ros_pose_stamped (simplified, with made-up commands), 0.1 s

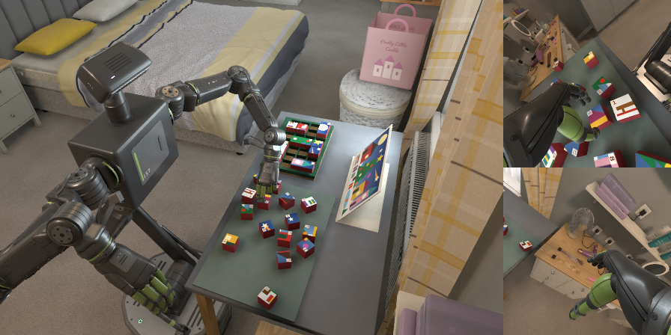R 352 -410 1177, 0 -1 -100, 100 0 0, 96, tips 15 -12 123, 21 106 124, 4 106 125, -13 107 122, -28 104 102. L 381 234 844, 0 0 -100, -7 100 0, 55, tips 15 -12 125, 24 -82 126, 6 -82 125, -10 -40 66, -22 -39 60. Base. Camera 739 -706 1909, -29 67 -68, 93 36 -4
right_pose: {position: {x: 0.3515, y: -0.4097, z: 1.1767}, orientation: {x: 0.707, y: 0.707, z: 0.000, w: 0.003}}
right_gripper: {position: 0.0960}
right_thumb: {thumb_x: 0.0150, thumb_y: -0.0120, thumb_z: 0.1231}
right_index: {index_x: 0.0211, index_y: 0.1056, index_z: 0.1242}
right_middle: {middle_x: 0.0040, middle_y: 0.1063, middle_z: 0.1253}
right_ring: {ring_x: -0.0125, ring_y: 0.1067, ring_z: 0.1216}
right_little: {little_x: -0.0281, little_y: 0.1044, little_z: 0.1022}
left_pose: {position: {x: 0.3809, y: 0.2340, z: 0.8438}, orientation: {x: -0.037, y: 0.999, z: 0.000, w: 0.001}}
left_gripper: {position: 0.0549}
left_thumb: {thumb_x: 0.0147, thumb_y: -0.0116, thumb_z: 0.1246}
left_index: {index_x: 0.0238, index_y: -0.0816, index_z: 0.1257}
left_middle: {middle_x: 0.0062, middle_y: -0.0816, middle_z: 0.1255}
left_ring: {ring_x: -0.0098, ring_y: -0.0405, ring_z: 0.0659}
left_little: {little_x: -0.0215, little_y: -0.0388, little_z: 0.0597}
base: {forward: 0.0000, left: 0.0000, turn_left: 0.000}

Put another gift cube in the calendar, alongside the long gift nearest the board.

right_thumb: {thumb_x: 0.0149, thumb_y: -0.0120, thumb_z: 0.1231}
left_pose: {position: {x: 0.3800, y: 0.2336, z: 0.8325}, orientation: {x: -0.037, y: 0.999, z: 0.000, w: 0.001}}
left_gripper: {position: 0.0550}
left_thumb: {thumb_x: 0.0147, thumb_y: -0.0115, thumb_z: 0.1246}
left_index: {index_x: 0.0238, index_y: -0.0817, index_z: 0.1257}
left_middle: {middle_x: 0.0061, middle_y: -0.0815, middle_z: 0.1255}
left_ring: {ring_x: -0.0098, ring_y: -0.0405, ring_z: 0.0661}
left_little: {little_x: -0.0214, little_y: -0.0388, little_z: 0.0597}
base: {forward: 0.0000, left: 0.0002, turn_left: 0.000}
